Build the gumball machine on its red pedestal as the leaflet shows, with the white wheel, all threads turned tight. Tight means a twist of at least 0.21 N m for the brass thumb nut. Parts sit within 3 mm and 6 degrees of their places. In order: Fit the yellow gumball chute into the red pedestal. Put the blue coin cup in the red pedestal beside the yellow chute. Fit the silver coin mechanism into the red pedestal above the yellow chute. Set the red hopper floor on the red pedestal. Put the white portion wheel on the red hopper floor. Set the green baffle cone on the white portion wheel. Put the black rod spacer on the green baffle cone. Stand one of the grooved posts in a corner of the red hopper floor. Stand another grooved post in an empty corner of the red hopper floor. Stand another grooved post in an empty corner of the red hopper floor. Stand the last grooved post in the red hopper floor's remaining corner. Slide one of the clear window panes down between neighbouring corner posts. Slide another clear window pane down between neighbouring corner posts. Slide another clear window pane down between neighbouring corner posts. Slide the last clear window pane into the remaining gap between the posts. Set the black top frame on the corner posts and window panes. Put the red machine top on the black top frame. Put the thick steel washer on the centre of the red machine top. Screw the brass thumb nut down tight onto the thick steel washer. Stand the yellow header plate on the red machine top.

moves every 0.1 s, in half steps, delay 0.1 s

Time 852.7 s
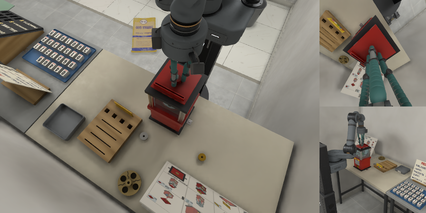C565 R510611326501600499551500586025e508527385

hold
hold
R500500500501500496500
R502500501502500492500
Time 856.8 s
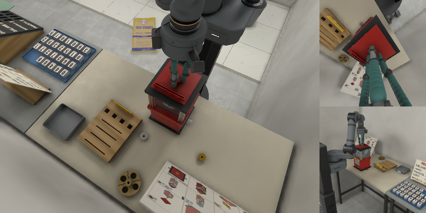C565 R510613326500600499549501587025e508527384

R500512500
hold
hold
R500496500
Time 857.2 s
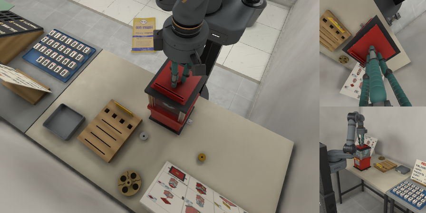C565 R510613326499600500549500587025e509527384

R500486500
R500484500
hold
hold
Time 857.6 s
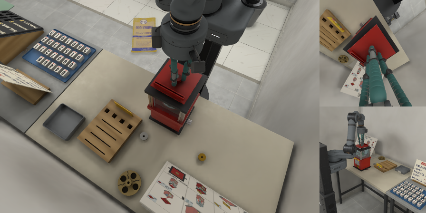C565 R510611326501600499549500587025e508527385

hold
R499500498494504498500
R501500498490506497500
R501502498492504498500
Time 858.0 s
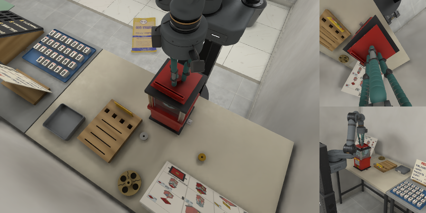C565 R510611326501600496552503586025e508526387

R501506496
R501508496
hold
R500502500504500501500
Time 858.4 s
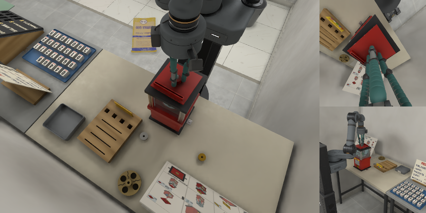C565 R510612326502600496552503585025e508526387

R499502504508500502500
R499502502510500503500
R500502500510500503500
R500506500504500501500
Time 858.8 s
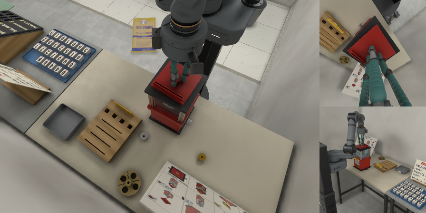C565 R510612326500600501552499585025e508527383

R501508498498500499500
R500510500498500499500
R501512498
R499514498
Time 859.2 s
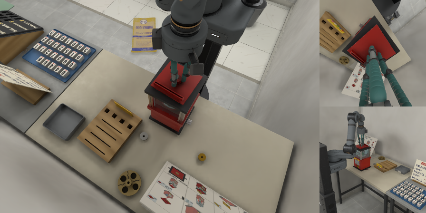C565 R510613326500600500552500585025e508527384

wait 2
R499500498
R498490499
R500488500
hold
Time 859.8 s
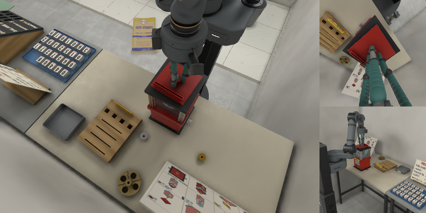C565 R510612326501600500552500585025e508527384

hold
hold
R498490499
R500482500
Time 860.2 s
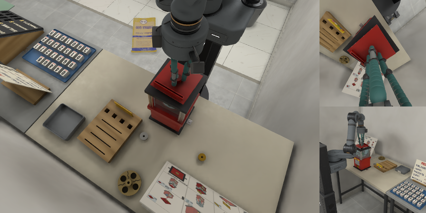C565 R510611326500600500552500585025e508527384

R500486500
hold
hold
R502510501499492498500
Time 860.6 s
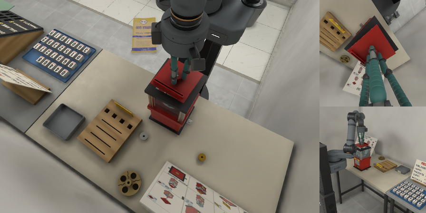C565 R510609326500600500552500585025e508526385

R502520501497486495500
R502520501497490495500e494508507
R502524501e496512501
R502518499
